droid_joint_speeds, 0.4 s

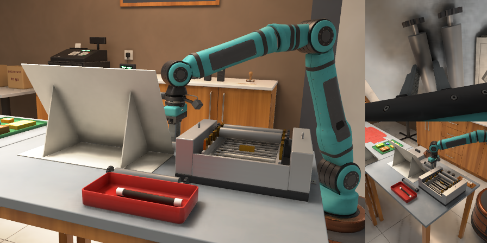R joints 22 15 94 0 71 39, 745 -274 -1, 0 0 -100, 87 49 0, 27. Camera 1440 533 296, -65 -73 -21, -75 67 3

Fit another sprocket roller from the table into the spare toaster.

[0.00, -0.04, -0.15, 0.00, 0.20, 0.00, 1.00]
